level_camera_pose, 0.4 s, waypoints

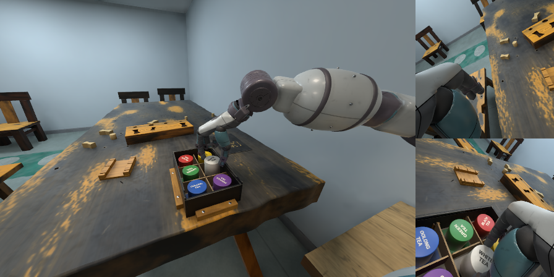R 15 254 407, 0 100 0, -85 1 53, 31, tips 21 23 153, 21 93 155, 9 55 79. L -479 38 171, 0 100 0, 56 0 -83, 119, tips 21 14 152, 30 -130 154, 6 -130 154. Base. Head -34 24. Camera 1324, 0 41 91, 100 0 0
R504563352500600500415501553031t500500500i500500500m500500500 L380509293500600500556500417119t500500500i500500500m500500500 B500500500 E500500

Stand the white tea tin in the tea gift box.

R504566352500600499416501554015t500511498i501489499 B501500500 E499499
